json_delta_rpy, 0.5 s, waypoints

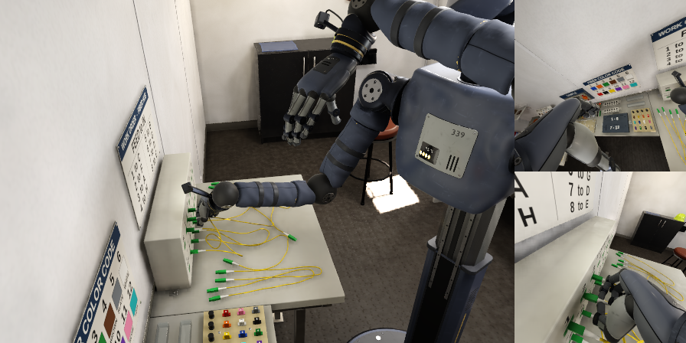R 543 -486 1026, 39 -21 -90, -47 -89 0, 0, tips 17 38 105, 20 53 107, 6 43 67, -10 40 59, -21 40 54. L 430 -84 1472, 0 0 -100, -100 0 0, 96, tips 15 12 123, 21 -106 124, 4 -106 125, -13 -107 122, -28 -104 102. Base. Camera 863 420 1787, -44 -73 -53, -84 54 -5

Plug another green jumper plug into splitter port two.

{"right": {"position": {"x": 15.3, "y": -4.5, "z": 0.6}, "rotation": {"roll": -0.1, "pitch": -0.1, "yaw": 0.3}, "thumb": {"thumb_x": 1.7, "thumb_y": 9.2, "thumb_z": -4.6}, "index": {"index_x": 0.3, "index_y": -10.3, "index_z": -6.0}, "middle": {"middle_x": 0.0, "middle_y": 0.5, "middle_z": -3.6}, "ring": {"ring_x": 0.0, "ring_y": 1.1, "ring_z": -2.1}, "little": {"little_x": 0.0, "little_y": 1.1, "little_z": -1.8}}, "left": {"position": {"x": 3.2, "y": -1.1, "z": -1.1}, "rotation": {"roll": 0.0, "pitch": 0.1, "yaw": 0.0}}, "base": {"forward": 0.1, "left": 0.0, "turn_left": 0.0}}
